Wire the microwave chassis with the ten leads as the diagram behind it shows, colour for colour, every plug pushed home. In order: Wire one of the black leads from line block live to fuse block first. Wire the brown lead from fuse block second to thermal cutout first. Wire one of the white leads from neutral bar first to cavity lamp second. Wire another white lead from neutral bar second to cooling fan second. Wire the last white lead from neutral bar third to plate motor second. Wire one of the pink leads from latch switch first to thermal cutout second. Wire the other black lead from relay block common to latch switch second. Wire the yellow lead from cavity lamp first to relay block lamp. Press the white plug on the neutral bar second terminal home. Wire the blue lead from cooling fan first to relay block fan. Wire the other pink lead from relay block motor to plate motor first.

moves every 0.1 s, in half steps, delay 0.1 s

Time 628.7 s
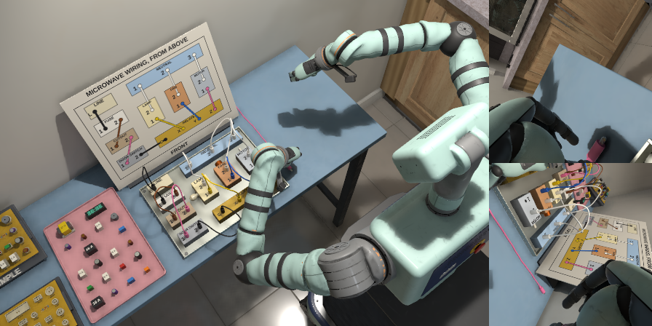C561 R519765467483584552407504463011t513523604i513556606m506536562e620729463 L509809419485597521419500442011t513478604i513443606m505463562e482796334

L502524503
L503528505
L503526505
L501516502
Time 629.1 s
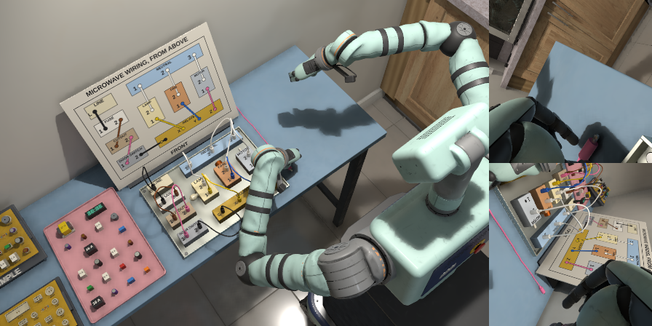C561 R519765467483584552407504463011t513523604i513556606m506536562e620729463 L510813420485597521419500442011t513478604i513443606m505463562e484798334

L502502499503500501500
Li499500500
hold
Lt500497500i500503500
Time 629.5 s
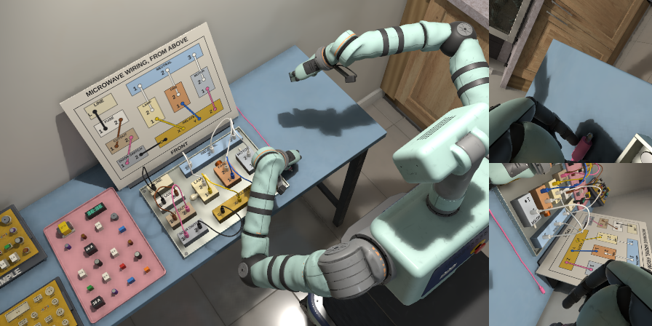C561 R519765467483584552407504463011t513523604i513556606m506536562e620729463 L510816420485596522419500442011t513477604i513444605m505463562e485800333

Lt500495500i500505500
Li500506500
Lt500495500i501507500
Lt500496500i501508499
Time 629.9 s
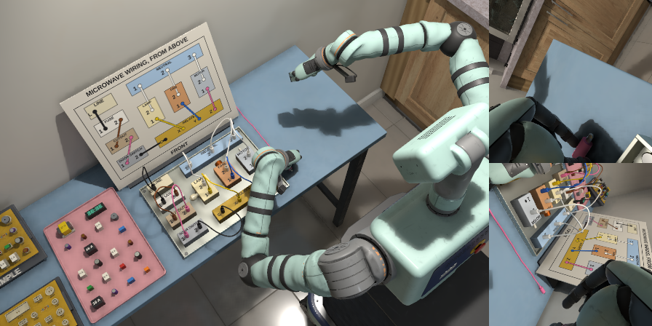C561 R519765467483584552407504463011t513523604i513556606m506536562e620729463 L510815420485596522419500442006t513473604i513446606m505463562e485800333

Lt500496500i501508499
Li501507499
Lt500496499i501506498
Lt501492497i502510496m500500498
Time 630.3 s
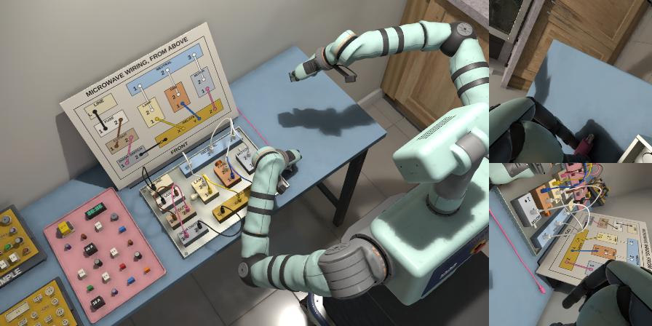C561 R519765467483584552407504463011t513523604i513556606m506536562e620729463 L510815420485596522419501442002t513471605i513450606m505463562e485800333

Lt501489496i502513495m500500497
Li502512496
Lt501489496m500500497
hold
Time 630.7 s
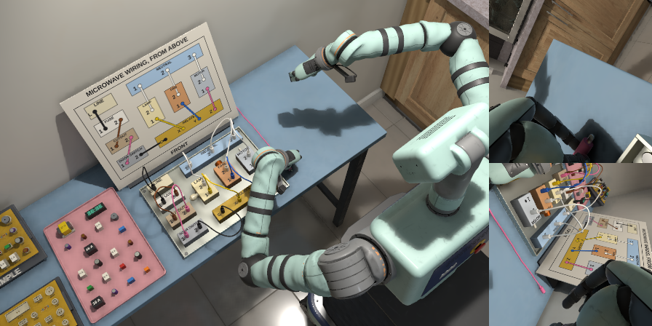C561 R519765467483584552407504463011t513523604i513556606m506536562e620729463 L510815420485596522419500442001t513471604i513451606m505463559e485800333

Lm500500497
hold
L501500497
R499500498 L504498491m500500498e506504499
R496502498t500499500i500501500 L510494485e504504495
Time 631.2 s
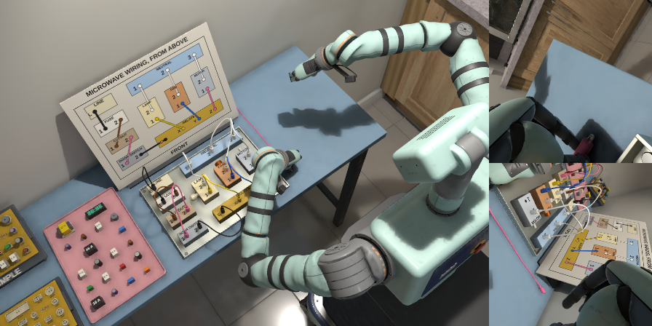C561 R519765467483584552407504463011t513523604i513556606m506536562e620729463 L510815420485596522419500442001t513470604i513451606m505463556e485800333

R488510495504496502500 L514494480e501504493
R479522491505494504500 L514494480t501492498i501508498m500500498e500502491
R473528492507494505500 L514494480t501495499i501505499e501502490
R468530493507494505500 L515494478m500499500
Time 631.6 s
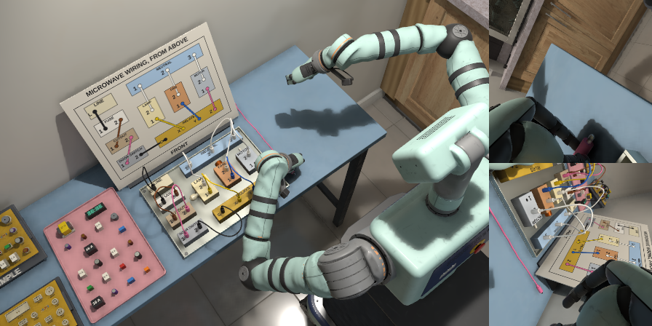C561 R516768467481583553408503461012t513522604i513557606m506536562e618732463 L512815417485596522419500442001t513471604i513451606m505463555e485801331

R465536490507494505500 L515496478i501506498m500500501
R462538489508492507500 L516496479m500500502
R462538489509492508500 L518498478
R462538489509492508500 L517498477
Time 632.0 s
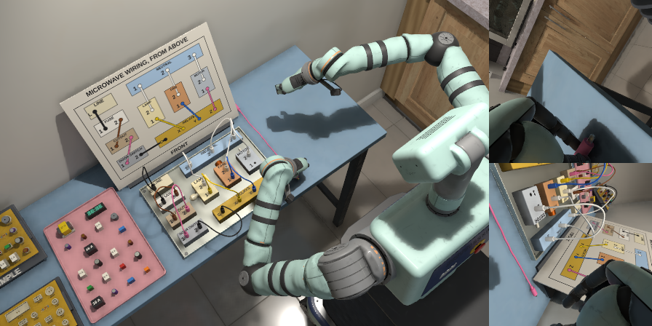C561 R508777465475579556410502456012t513522604i513557606m506536562e611738462 L515814412485596522419500442002t513471605i513452606m505463555e485801328

R463540491508492507500 L517498477
R463538491508492507500 L516498479
R462538489508490507500 L516498479
R462540489508490507500 L518496478e506506490
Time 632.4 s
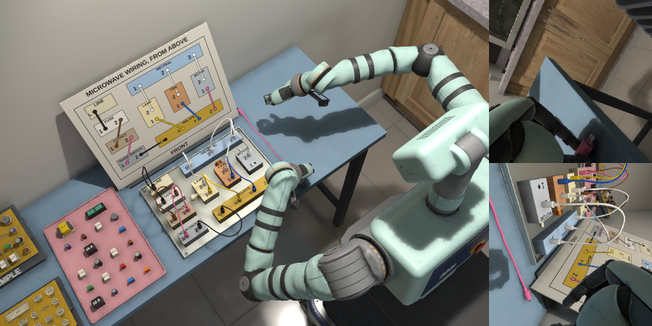C561 R498786464468574559413501451012t513522604i513557606m506536562e604746460 L519815408485596522419500442002t513472605i513452606m505463556e486802324

R462540489509492508500 L518496478e506508490
R463540491509492508500 L518498478e505504488
R463540491508492507500 L515498478e504502486
R466536492508492507500 L514496480e503502489
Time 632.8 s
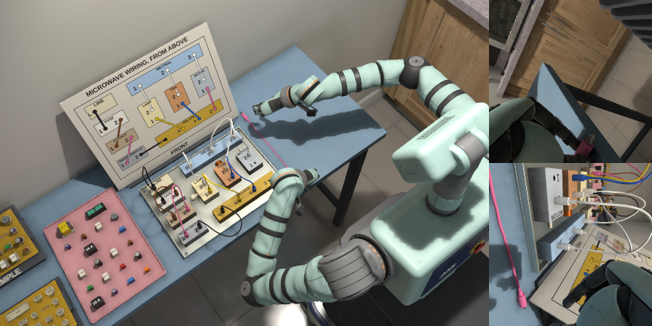C561 R489795462460568561416500445012t513522605i513557606m506536562e597754456 L522815403485596522419500442002t513472605i513452606m505463556e487803321

R478522494 L511498487e502502495
hold
hold
hold
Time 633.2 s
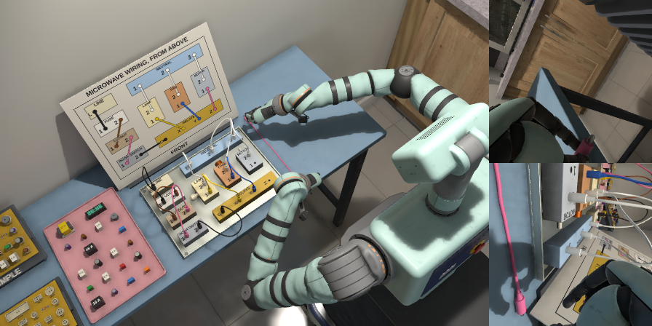C561 R483801461456565562418500442012t513522605i513557606m506536562e593758453 L524815400485596522419500442002t513472605i513452606m505463556e487804319

hold
R504496500
hold
R504496500 L503498501
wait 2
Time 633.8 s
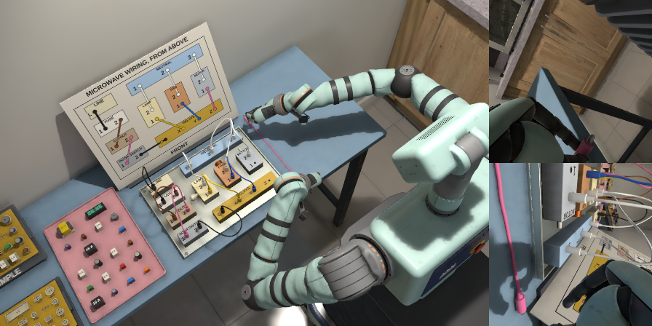C561 R484800461456565562418500442012t513522604i513557606m506536562e593758453 L524815400485596522419500442002t513472605i513452606m505463556e487804319

hold
R495526503
R485554506
R485554506
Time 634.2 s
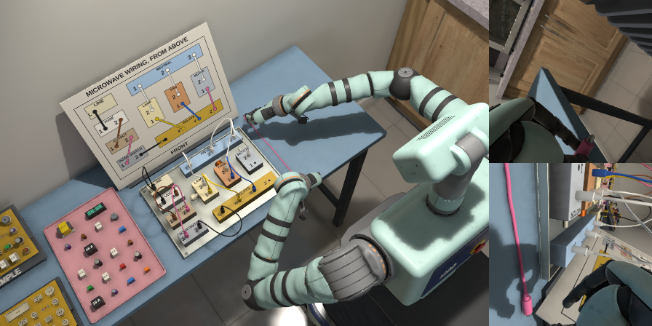C561 R482805462456565562418500442012t513522605i513557606m506536562e592760452 L524815400485596522419500442002t513472605i513452606m505463556e487804319

R490542506503498501500
R496532505
R499524503
R501512502
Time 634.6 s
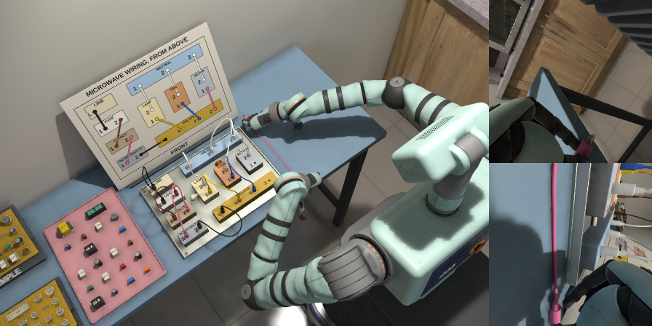C561 R480815464455564562419500442012t513522604i513557606m506536562e588765448 L524815401485596522419500442002t513472605i513452606m505463556e487804319

hold
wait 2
R502498496t500503500i500496500
Rt500505500i500494500
Rt500505500i500494500
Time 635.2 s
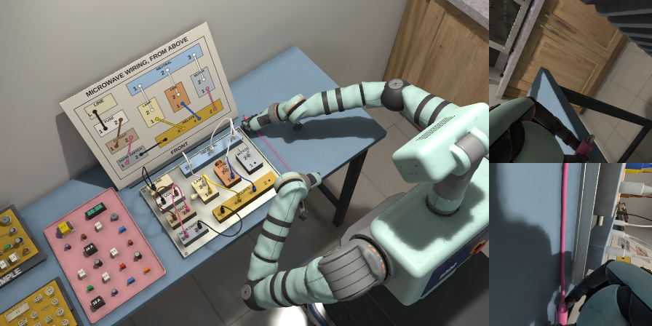C561 R480816464455564562419500442012t513522605i513557606m506536562e587766447 L524815401485596522419500442002t513472605i513452606m505463556e487804319

Rt500505500i501493500
Rt500505500i501493500
Rt500505500i501492499
Rt500505500i501492499
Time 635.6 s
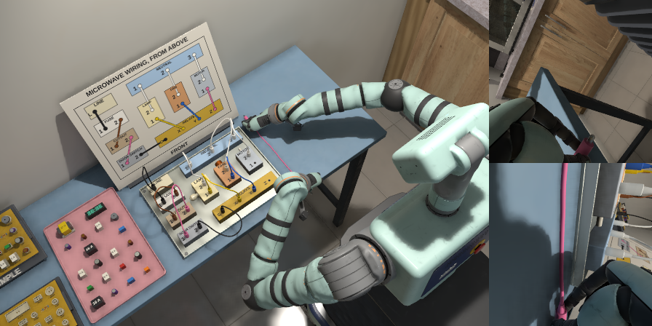C561 R479816463455564562419500442003t513528605i513551607m506536562e587766447 L524815400485596522419500442002t513472605i513452606m505463556e487804319

Rt501505498i502491497
Rt501510496i502487495m500500498
Rt502515494i503483493m500500497
Lt501493498i500505499
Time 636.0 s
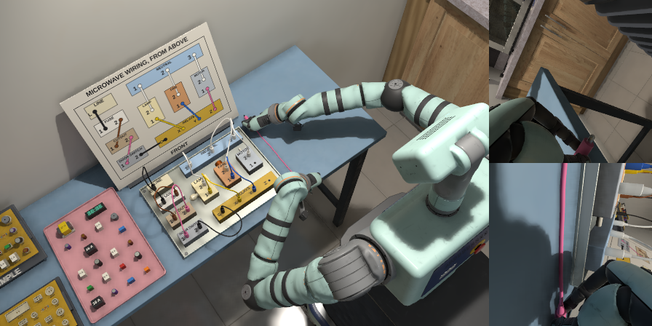C561 R479816463455564562419500442001t513528605i513548606m506536562e587766447 L524815400485596522419500442002t513472605i513452606m505463556e487804319

Rm500500497
Rm500500497
hold
Rm500500497
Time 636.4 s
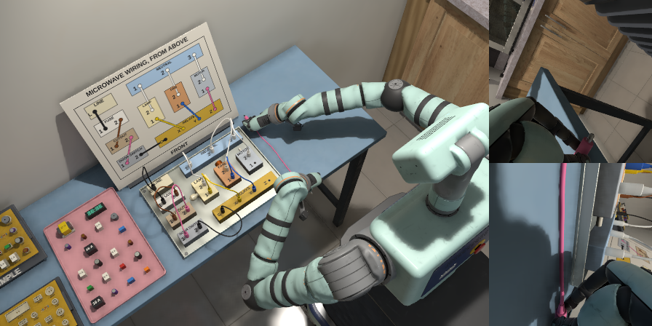C561 R479816463455564562419500442000t513529604i513548606m506536558e587766447 L524815400485596522419500442001t513471604i513451606m505463556e487804319

R504496500 L503496501
R512482505 L508494507
R520468512t501512496i502486495m500500498 L515490514
R531458519t501508498i502490497 L525488527
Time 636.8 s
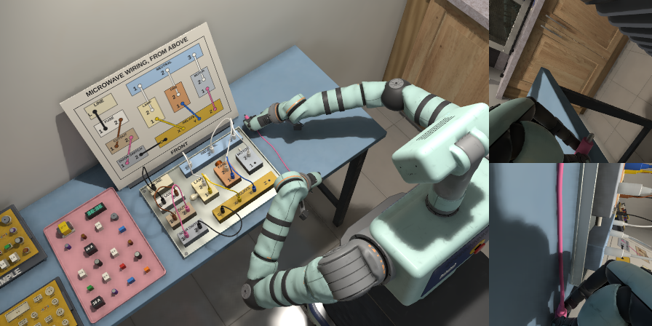C561 R480814464455564563419500442000t513529604i513548606m506536555e589765448 L524814401485596522419500442001t513471604i513451606m505463556e487804320

R541454527t501507498i502491497m500501499 L532488540
R546454532t501508498 L537490546e518504561
R548452532t501510497i501489496m500501499 L539492549500500500500i501507497e524504562
R549450534t501512496i501488496 L540492551t501493498i502508497e524502562
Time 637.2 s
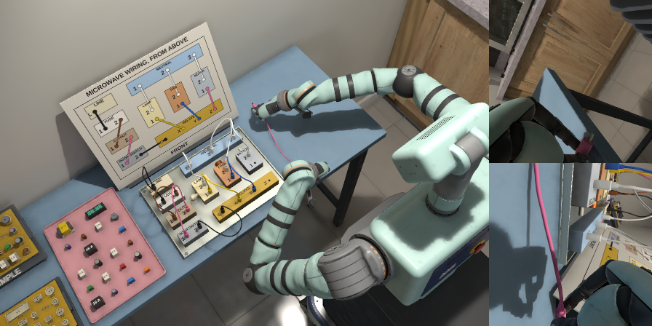C561 R488805470455564563419500442002t513528605i514548606m506537554e597759455 L530813409485597521419500442001t513471604i513451606m505463556e489804331

R551450533t502513495i502487495 L538494552t501492498i502509497m500500499e527500560
R551448533t502515495i503485495 L538498552t501490497m500500498e529500555
R551448533t502515495i503484494 L539500549t501489496i501510496e531498551
R548448532 L538502547t501488496i501512496m500500498e533498546
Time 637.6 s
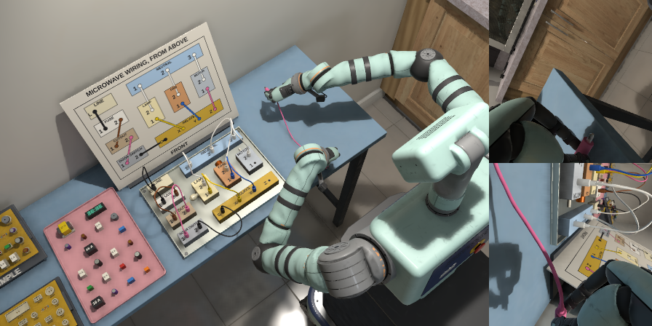C561 R499795478455564563419500442001t513529604i514548606m506538553e608750461 L539812421485597521419500442001t513471604i514451606m505463555e495804345

R546448529i501483493 L535504545t501489496e533498541
R544452526 L533504541
R538458522 L528504537
R527468515t502513496i502486495 L519506526
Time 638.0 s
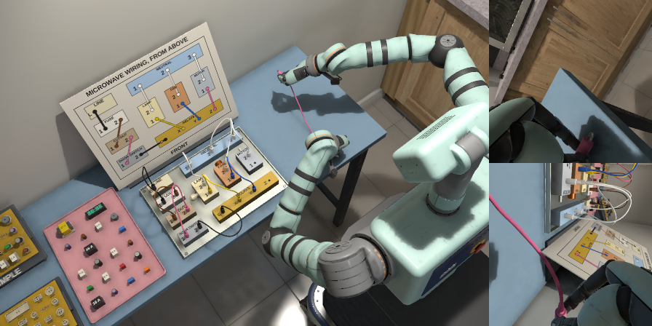C561 R509784485455564563419500442001t513529604i513548606m506538553e618740464 L547814432485597521419499442001t514470604i513451606m505462553e502803355

R516478507t502508498i502491497 L512506514t500492497i501509497e502494512
R507488501t501507498i501492497 L505502504t500497499i500503499e494492506
R501496497t501508498m500500501 Lt500501500i500499500
Lt500501500i500499500
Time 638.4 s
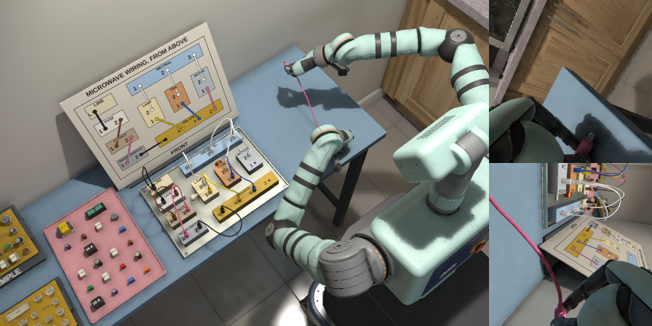C561 R513779488455564563419500442002t513528605i513548606m506538553e622737464 L550815436485597521419500442001t513471604i513451606m505463553e503801358

L501498497t500502500i500498500
Lt500502500i499498500
Lt500506500i499493499m500500501
Lt500506500i499491499m500501504
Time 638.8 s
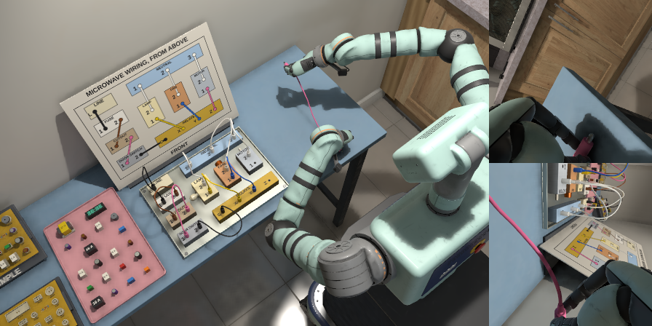C561 R513780488455564562419500442002t513528605i513548606m506538554e622737464 L550815436485597521419500442004t513473604i513450606m505463553e503801358

Lt500504500
Lt500501500i500498500m500501506
R502494495 L499496498497500499500
R505488493 L500496500488500491500i501502500m500500504
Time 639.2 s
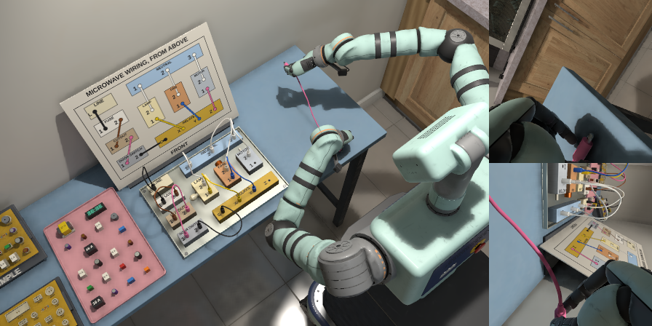C561 R513780488455564562419500442002t513528605i513548606m506538554e622737464 L550816436485597521419500442013t513478604i512441605m505464557e503802358

R506480490 L498496501478500482500i500502500
R507476487e502482499 L497494502473500481500m500500502
R507474489 L497494502472500479500t500497500i500503500
R507474487 L498494501472500479500t499500500i500501500m500499501e489472522
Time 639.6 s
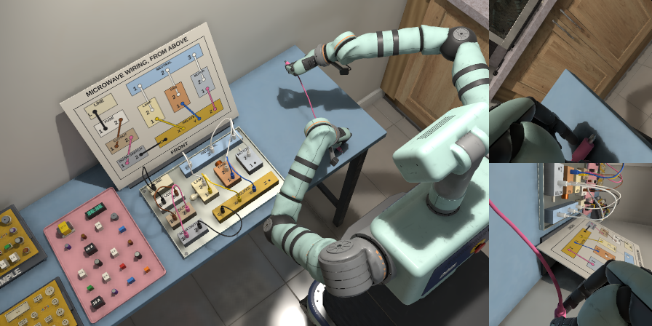C561 R514776487455564563419500442002t513528605i513548606m506538554e623734464 L550815436495600507419500442011t513478604i513443605m506464561e502798361

R507474487 L498494501473500481500e483466523
R508474486 L497496502473500481500t500501500
R509474483 L496496500473500481500
R512470480 L497496499476498482500
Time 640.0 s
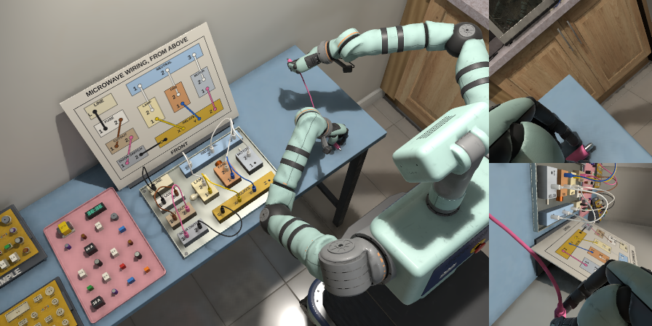C561 R516772485455564563419500442002t513528605i513548606m506538554e625731464 L550815436510598485419500442011t512477604i513444605m506463562e500792366

R514466476 L500496500479498484500
R518464471 L500496500483500487500
R520466470 L497496499487500489500
R519470469t501509497 L499496498493500495500
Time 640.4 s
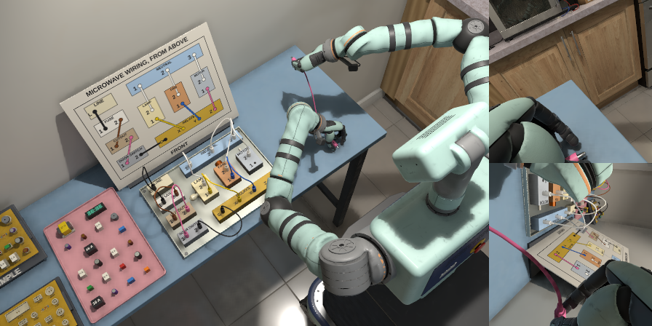C561 R519765480455564563419500442002t513528605i513548606m506538554e629727463 L550815436522592469419500442011t513477604i513444605m506463562e501789370

R518476471i501492498
R512484480
hold
Rt501507498
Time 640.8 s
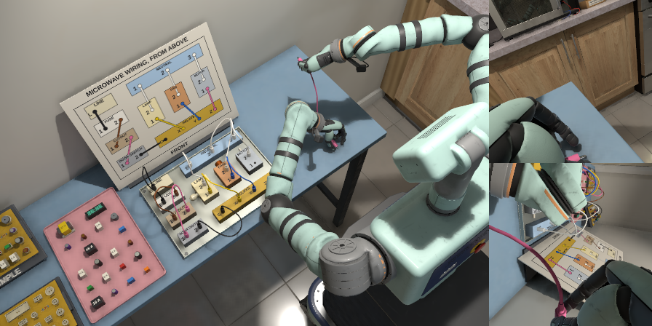C561 R523760475455564563419500442002t513529604i513549606m506538554e633724462 L550814436525591466419500442011t513477604i513444605m506463562e501788371

L499498498
hold
hold
R499496494 L500496496
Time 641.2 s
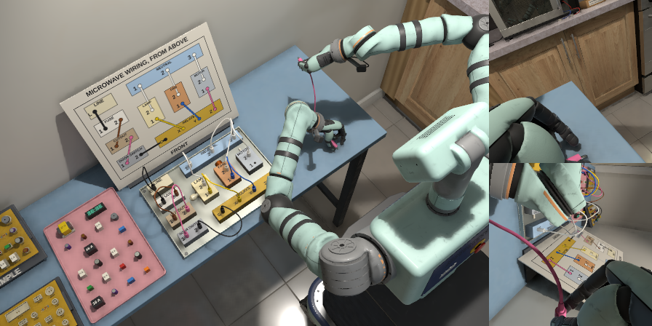C561 R523760475455564562419500442002t514529604i513549607m506538554e633724462 L550814437524591466419500442011t513477604i513444605m506463562e501788371

L499496494
R499498494
hold
hold
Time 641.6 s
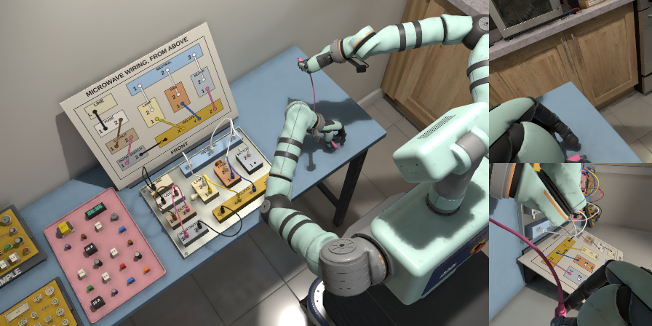C561 R522760475455564563419500442002t514529604i513549607m506538554e633724462 L550814436524591466419500442011t513477604i513444605m506463562e500788370

hold
L493498504
L485498511500498500500
L485496513500496500500
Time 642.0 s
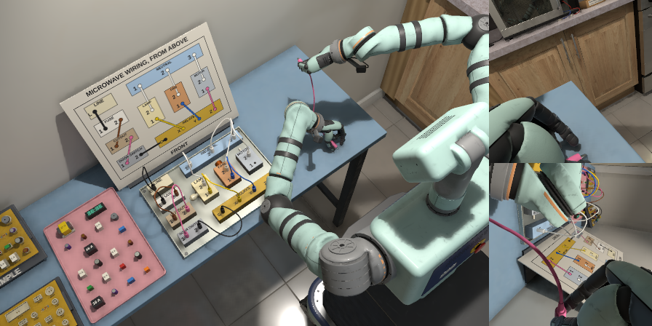C561 R522760474455564562419500442002t514529604i513549607m506538554e633724462 L549814437524591466419500442011t513477604i513444605m506463562e501788371

L486496512
Rt500507498
L497496499
hold
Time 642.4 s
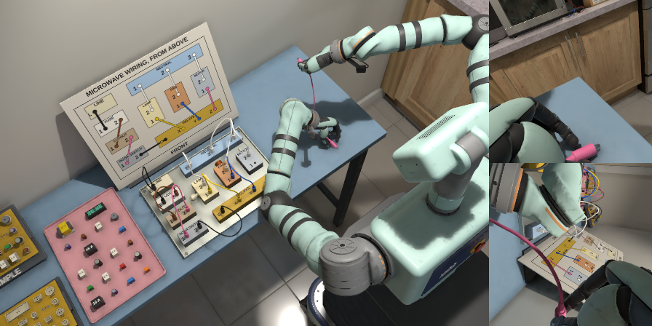C561 R522760475455564562419500442002t514529604i513549607m506538554e633724462 L546814440525591466420500440011t513477604i513444605m506463562e501787372

hold
R497492499
R496488500
R497490499500500500500
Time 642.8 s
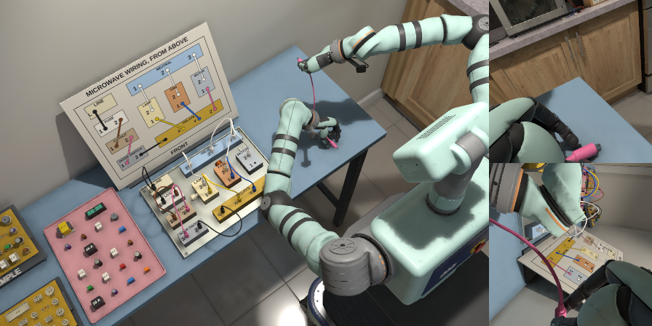C561 R522760475455564562419500442002t513529604i513549607m506538554e632724462 L546814440525591466420500440011t513477604i513444605m506463562e501786372

hold
hold
hold
L502498492500488500500
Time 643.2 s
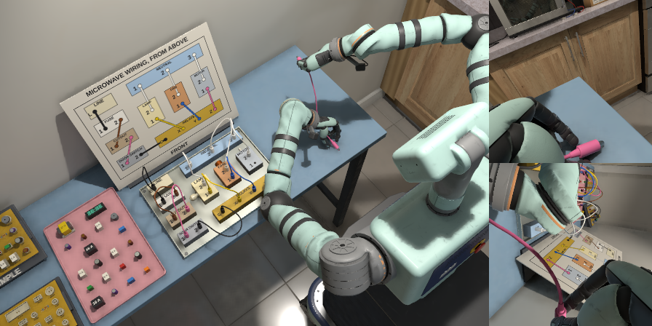C561 R522759475455564562419500442002t513529604i513549607m506538554e632723462 L546814440525591466420500440011t513477604i513444605m506463562e501786372

L504498486500478500500
L503496489502484499500
hold
hold
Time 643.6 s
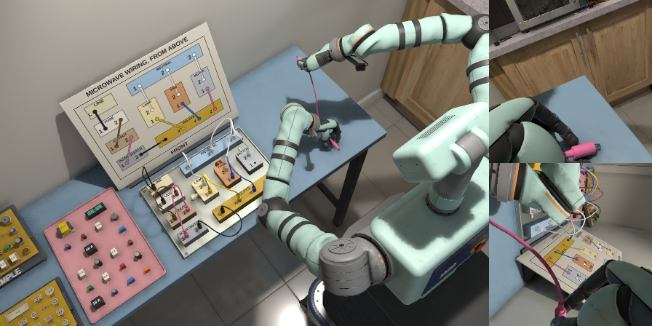C561 R522759475455564562419500442002t513529604i513549607m506538554e632723462 L547814438528591469427500432011t513477604i513444605m506463562e499789368

hold
hold
Lt500499500i500502500
Lt500495500i500505500
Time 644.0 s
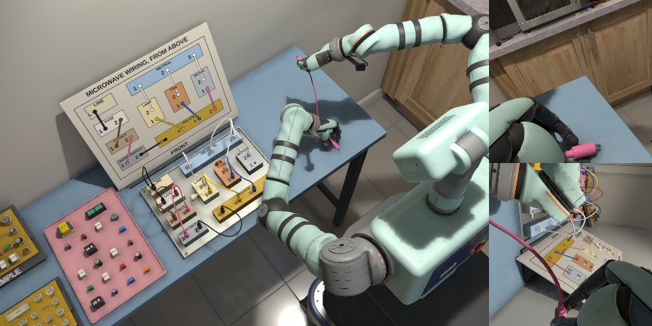C561 R522759475455564562419500442002t513529604i513549607m506538554e632723462 L547814438529591469427500432011t513477604i513444605m506463562e499789368

hold
Lt500496500i501505500
Lt500496500i501505500
Lt500496500i501505500
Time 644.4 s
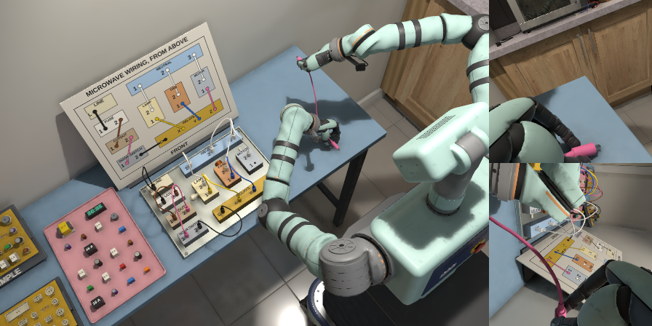C561 R522759475455564562419500442002t513529604i513549607m506538554e632723462 L547814438529591469427500432004t513473604i513449606m506463562e499789368

Rt499507498i502490497 Lt500499500i500502500
Lt500496498i500505498m500500499
Lt501491497i501509496m500500497
Lt501489496i502510496
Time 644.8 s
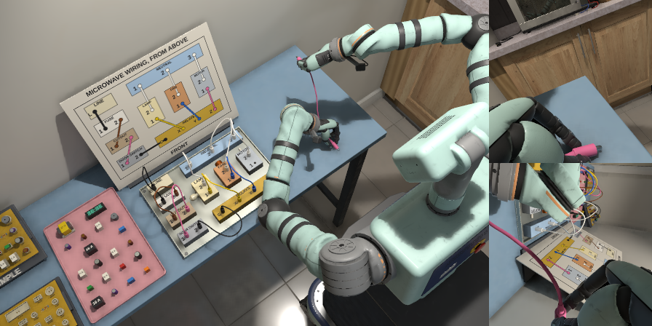C561 R522759475455564562419500442002t512529604i514548607m506538554e632723462 L547814438529591469427500432002t513472604i513451606m506463562e499789368

Lm500500497
Lt501489497i502510497m500500497
hold
Lm500500497
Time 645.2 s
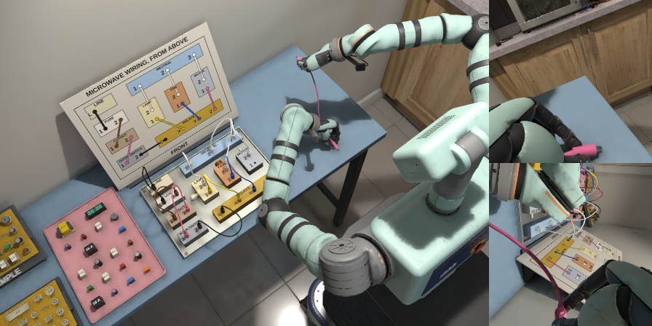C561 R522759475455564562419500442002t512529604i514548607m506538554e632723462 L547814438529591469427500432001t513471604i514452605m506463558e499789368

hold
Rt502508498i501491497
R502498492497502499500 L497484499501500502500m500500498
R505498484494504501500 L492466502502500503500
R504500479488510502500 L490462499507500505500
